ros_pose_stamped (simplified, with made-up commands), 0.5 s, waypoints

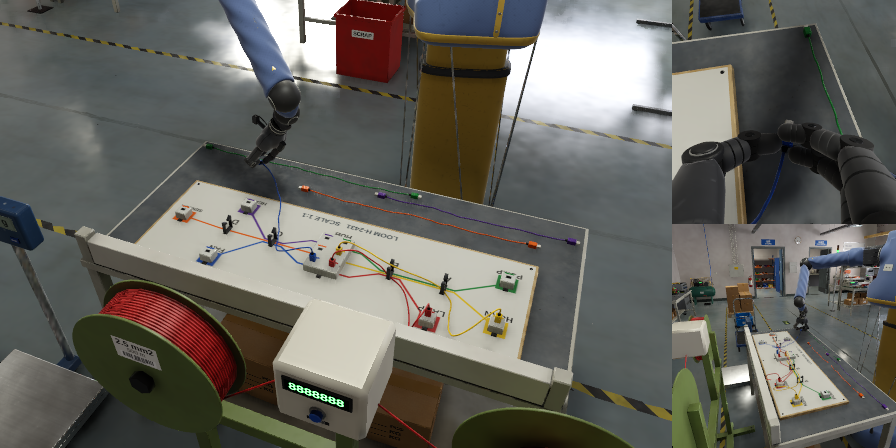R 406 -668 90, -24 -46 -86, -87 48 -2, 1, tips 0 -14 159, 15 2 157, -15 17 162. Base. Camera 1975 -196 1184, -76 -11 -64, -13 99 0
pose: {position: {x: 0.4058, y: -0.6681, z: 0.0895}, orientation: {x: 0.488, y: -0.831, z: 0.142, w: 0.225}}
gripper: {position: 0.0008}
thumb: {thumb_x: 0.0000, thumb_y: -0.0139, thumb_z: 0.1591}
index: {index_x: 0.0152, index_y: 0.0022, index_z: 0.1570}
middle: {middle_x: -0.0152, middle_y: 0.0165, middle_z: 0.1617}
base: {forward: 0.0000, left: 0.0000, turn_left: 0.000}

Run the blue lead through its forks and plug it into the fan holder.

pose: {position: {x: 0.3536, y: -0.6927, z: 0.1217}, orientation: {x: 0.361, y: -0.914, z: 0.155, w: 0.104}}
gripper: {position: 0.0000}
thumb: {thumb_x: 0.0000, thumb_y: -0.0072, thumb_z: 0.1551}
index: {index_x: 0.0152, index_y: 0.0012, index_z: 0.1566}
middle: {middle_x: -0.0152, middle_y: 0.0033, middle_z: 0.1535}
base: {forward: 0.0000, left: 0.0000, turn_left: 0.001}
